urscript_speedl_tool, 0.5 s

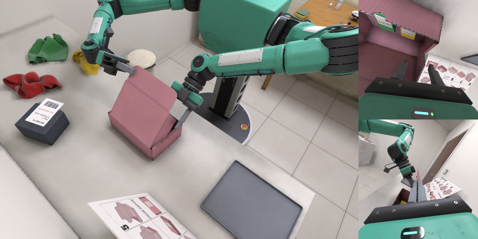R -126 524 602, 80 -11 -59, -50 -66 -55, 2. L 9 608 462, -51 60 -62, 82 11 -56, 56. Base. Camera 737, 5 79 61, 100 -6 0

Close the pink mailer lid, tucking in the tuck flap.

speedl(in_tool([0.000, 0.000, -0.001, 0.00, 0.00, 0.00]), a=5) # right
rq_move(255) # right
speedl(in_tool([-0.006, 0.009, -0.032, 0.40, 0.21, 0.54]), a=5) # left
rq_move(124) # left
set_base([0.000, 0.000, 0.002])
